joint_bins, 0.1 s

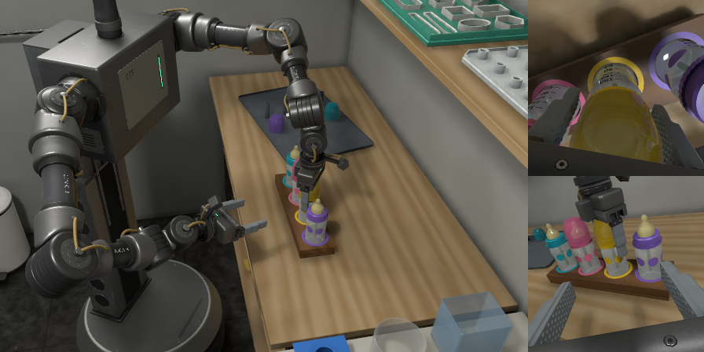R joints 64 56 -112 124 24 -9 -124, 477 -126 967, 54 82 -20, 84 -55 -1, 88. L joints 97 0 -122 72 -61 16 -19, 583 62 901, 1 0 -100, -5 -100 0, 73. Torso joints 763. Base. Camera 854 -1061 1855, -27 75 -61, 94 35 1

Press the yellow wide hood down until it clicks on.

128 128 128 128 128 128 128 204 127 128 127 127 129 128 127 168 128 128 128 128
